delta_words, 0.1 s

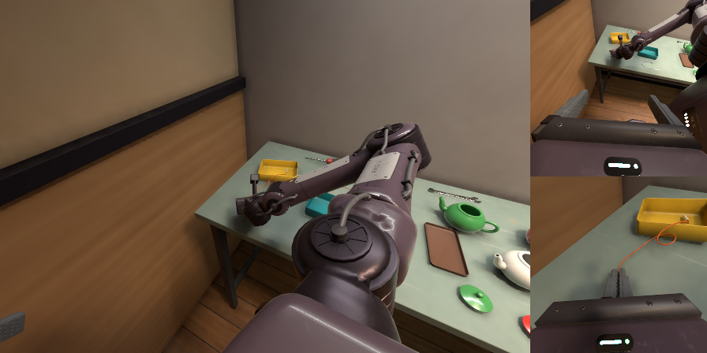R -52 557 577, -15 57 81, 98 0 19, 3. L -206 253 56, 31 58 75, 93 -3 -35, 110. Camera 572, 0 61 79, 100 0 0

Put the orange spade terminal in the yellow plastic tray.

R right 1 down 2 away 1 tipaway 0 close 3 L away 1 tipaway 0
